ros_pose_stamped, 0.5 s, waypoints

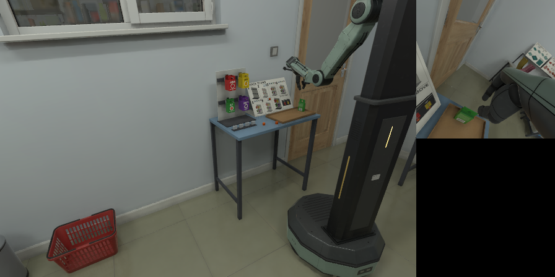R 681 -120 212, 2 -10 -99, 15 -98 10, 6, tips 19 38 148, 21 74 150, 8 53 90, -14 48 80. Base. Camera -875 985 622, 89 -16 -43, -21 -98 -8
pose: {position: {x: 0.6809, y: -0.1204, z: 0.2119}, orientation: {x: 0.996, y: 0.078, z: 0.005, w: 0.051}}
gripper: {position: 0.0060}
thumb: {thumb_x: 0.0195, thumb_y: 0.0384, thumb_z: 0.1484}
index: {index_x: 0.0213, index_y: 0.0740, index_z: 0.1502}
middle: {middle_x: 0.0082, middle_y: 0.0528, middle_z: 0.0900}
ring: {ring_x: -0.0136, ring_y: 0.0484, ring_z: 0.0797}
base: {forward: 0.0000, left: 0.0000, turn_left: 0.000}

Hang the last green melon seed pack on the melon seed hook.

pose: {position: {x: 0.6825, y: -0.1388, z: 0.1550}, orientation: {x: 0.999, y: 0.029, z: 0.005, w: 0.044}}
gripper: {position: 0.0057}
thumb: {thumb_x: 0.0195, thumb_y: 0.0387, thumb_z: 0.1483}
index: {index_x: 0.0211, index_y: 0.0732, index_z: 0.1495}
middle: {middle_x: 0.0082, middle_y: 0.0528, middle_z: 0.0901}
ring: {ring_x: -0.0136, ring_y: 0.0482, ring_z: 0.0792}
